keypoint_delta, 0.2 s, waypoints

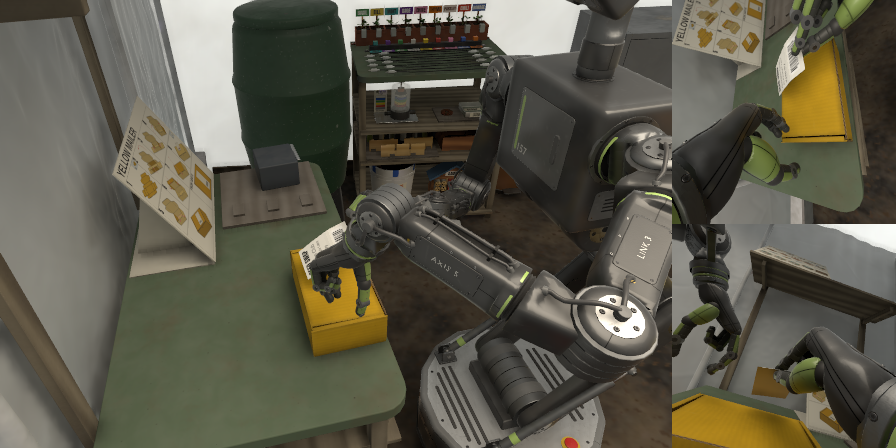R 5 562 732, -78 32 -54, -39 -92 1, 0, tips 16 40 124, 18 50 125, 6 45 63, -10 43 56, -22 42 51. L -3 585 577, 1 98 -21, 68 -17 -72, 49, tips 15 -15 124, 24 -79 125, 6 -79 125, -10 -40 67, -22 -39 59. Base. Camera 1504, -2 59 81, 100 3 0

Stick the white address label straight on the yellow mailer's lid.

R501521498497493500496493504t504515495i501488495m500499501r500500500l501499500 L478507528495501504502500498t500500500i500500500m500500500r500500499l500500500 B500500500
